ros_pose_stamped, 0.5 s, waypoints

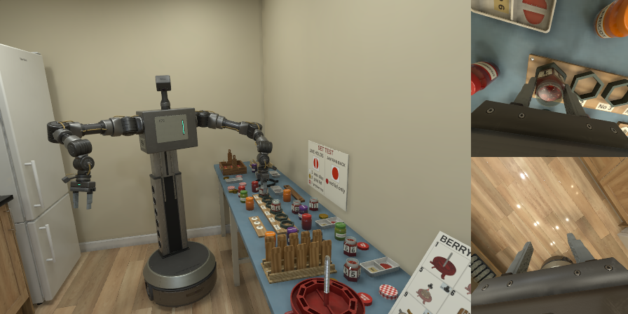R 416 -587 193, 17 -19 -97, -75 -66 0, 68. L 513 449 64, 0 0 -100, 92 -38 0, 51. Base. Camera 1891 -615 692, -83 51 -22, 54 84 -5
right_pose: {position: {x: 0.4159, y: -0.5875, z: 0.1933}, orientation: {x: 0.904, y: -0.408, z: 0.118, w: 0.052}}
right_gripper: {position: 0.0681}
left_pose: {position: {x: 0.5131, y: 0.4491, z: 0.0638}, orientation: {x: -0.831, y: -0.556, z: 0.001, w: 0.001}}
left_gripper: {position: 0.0514}
base: {forward: 0.0000, left: 0.0000, turn_left: 0.000}

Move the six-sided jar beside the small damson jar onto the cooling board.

right_pose: {position: {x: 0.4159, y: -0.5873, z: 0.1934}, orientation: {x: 0.904, y: -0.408, z: 0.118, w: 0.052}}
left_pose: {position: {x: 0.5129, y: 0.4495, z: 0.0675}, orientation: {x: -0.831, y: -0.556, z: 0.001, w: 0.001}}
left_gripper: {position: 0.0684}
